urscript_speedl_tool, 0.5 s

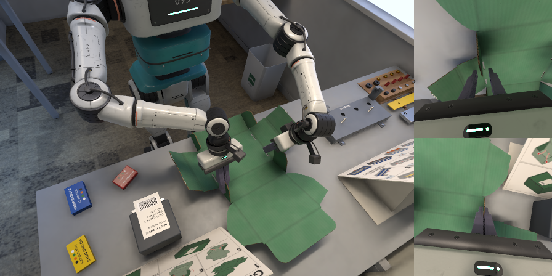R 97 699 267, 18 92 -34, -88 -1 -48, 2. L 279 697 430, -16 94 30, -87 1 -48, 33. Base. Camera 749, 5 83 55, 100 -6 0

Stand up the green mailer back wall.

speedl(in_tool([-0.043, -0.005, -0.029, 0.00, 0.92, 0.01]), a=5) # right
rq_move(254) # right
speedl(in_tool([-0.001, 0.000, 0.000, -0.01, -0.01, 0.00]), a=5) # left
rq_move(189) # left
set_base([0.000, 0.000, 0.000])
